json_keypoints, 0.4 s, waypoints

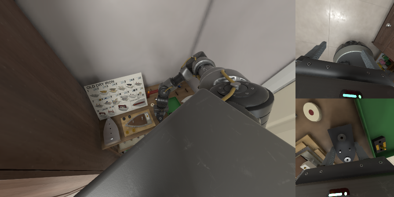R 343 -375 819, 0 0 -100, -58 -82 0, 58. L -57 451 570, 0 0 -100, 93 -36 0, 110. Base. Head -40 55. Camera 106 -47 1608, 44 -37 -82, -64 -77 0
{"right": {"points": [343.1, -375.7, 939.4, 365.1, -343.7, 819.4, 320.4, -407.1, 819.3]}, "left": {"points": [-56.8, 451.2, 689.7, 4.0, 427.4, 569.9, -117.0, 474.8, 569.6]}, "base": [0.0, 0.0, 0.000], "head": [-0.697, 0.959]}

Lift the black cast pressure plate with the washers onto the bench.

{"right": {"points": [342.4, -375.0, 933.0, 369.2, -336.5, 813.0, 315.2, -412.9, 812.9]}, "left": {"points": [-57.2, 451.6, 689.5, 3.7, 427.8, 569.7, -117.4, 475.3, 569.3]}}
